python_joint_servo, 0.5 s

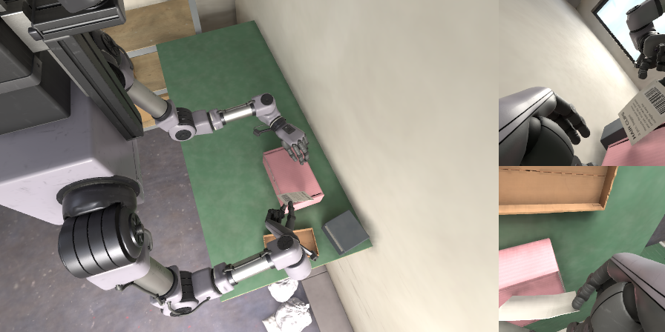R joints -2 14 105 73 -89 155, 432 -135 165, 54 84 -7, -58 31 -75, 7, tips 15 31 125, 22 62 126, 5 44 74, -11 40 66, -27 38 60. L joints 16 -2 78 75 -69 -79, 542 22 154, 23 -64 -74, -29 67 -68, 31, tips 15 -24 124, 23 -70 125, 5 -70 125, -11 -40 66, -27 -38 59. Torso joints 634. Base. Camera 255 -382 1057, 10 43 -90, 96 -29 -3
right.servo_j([-0.036, 0.241, 1.830, 1.269, -1.550, 2.704])
right.gripper.move(0.007)
right.move_thumb(0.015, 0.031, 0.125)
right.move_index(0.022, 0.062, 0.126)
right.move_middle(0.005, 0.044, 0.074)
right.move_ring(-0.011, 0.040, 0.066)
right.move_little(-0.027, 0.038, 0.060)
left.servo_j([0.284, -0.033, 1.361, 1.316, -1.211, -1.386])
left.gripper.move(0.031)
left.move_thumb(0.015, -0.024, 0.124)
left.move_index(0.023, -0.070, 0.125)
left.move_middle(0.005, -0.070, 0.125)
left.move_ring(-0.011, -0.040, 0.066)
left.move_little(-0.027, -0.038, 0.059)
torso.move(0.634)
base.move(0.000, 0.000, 0.000)

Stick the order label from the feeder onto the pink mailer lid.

right.move_thumb(0.015, 0.030, 0.125)
right.move_ring(-0.011, 0.040, 0.065)
